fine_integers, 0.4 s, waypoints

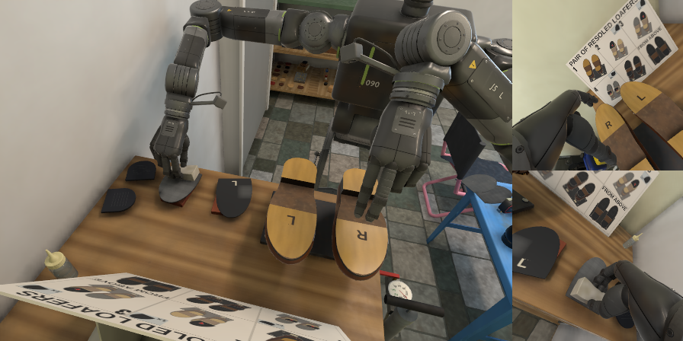R 457 -446 35, 0 0 -100, 100 9 0, 18, tips 15 28 125, 24 62 126, 7 61 125, -9 41 65, -21 39 58. L 530 -19 231, 0 0 -100, -100 0 0, 96, tips 15 12 123, 23 -106 124, 6 -106 125, -10 -40 66, -21 -39 60. Base. Camera 907 -87 578, -68 -23 -70, -36 93 4
45667,-44650,3453,-21170,-23211,18,1777,1545,2826,12548,2390,6155,12559,670,6052,12537,-949,4082,6487,-2133,3920,5811,52975,-1918,23094,22214,-22212,-31,9600,1509,1230,12299,2321,-10554,12429,588,-10617,12530,-969,-3961,6642,-2141,-3868,6025,0,0,0

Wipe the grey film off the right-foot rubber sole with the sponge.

45467,-43013,3253,-21066,-23281,-46,336,1481,3299,12457,2352,5949,12508,633,5773,12469,-951,4085,6503,-2145,3941,5817,52991,-2000,23003,22214,-22214,-22,9600,1500,1195,12310,2312,-10565,12424,595,-10619,12530,-974,-3967,6636,-2100,-3866,6174,13,12,-4
